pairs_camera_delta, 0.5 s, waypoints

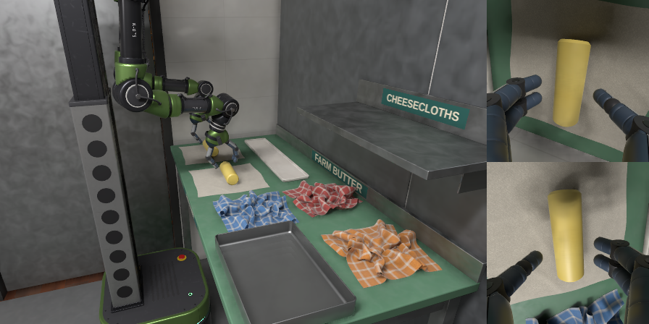R -73 -2 1329, 24 81 53, 92 -37 15, 61, tips 0 -40 145, 12 39 146, -12 39 146. L -174 -119 1611, 32 87 37, -90 40 -18, 62, tips 0 40 145, 12 -39 147, -12 -39 147. Base. Camera 1393, -1 -92 -39

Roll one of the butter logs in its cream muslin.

R: position x=-36 y=+17 z=-52 rotation rx=-2.0 ry=+0.2 rz=-0.3 grip=-15 thumb thumb_x=+0 thumb_y=+8 thumb_z=+0 index index_x=+0 index_y=-8 index_z=+0 middle middle_x=+0 middle_y=-8 middle_z=+0 | L: position x=-30 y=+36 z=-99 rotation rx=+1.4 ry=-0.8 rz=+2.9 grip=-15 thumb thumb_x=+0 thumb_y=-8 thumb_z=+0 index index_x=+0 index_y=+8 index_z=+0 middle middle_x=+0 middle_y=+8 middle_z=+0 | base forward=+0 left=+0 turn_left=+0.0
